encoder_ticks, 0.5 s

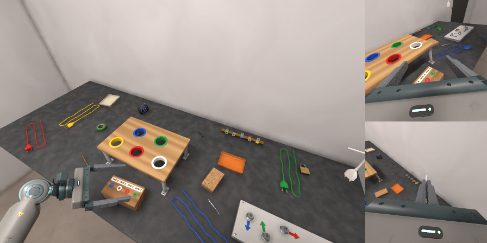R joints -11 54 73 127 -95 97 -1, 404 -603 490, 85 9 -52, 11 -99 1, 4. L joints -9 36 3 118 -87 69 -61, 449 205 155, 28 -87 -41, -95 -31 0, 128. Torso joints 829. Base. Head -3 43. Camera 135 -5 759, 73 -4 -68, -5 -100 0
1925,2665,2875,3490,970,3148,2040,4,1946,2457,2082,3391,1062,2828,1353,128,829,0,0,2048,2014,2537

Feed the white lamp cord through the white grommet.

1929,2675,2874,3486,981,3149,2043,0,1946,2457,2082,3391,1062,2828,1353,128,829,0,0,2048,2014,2537
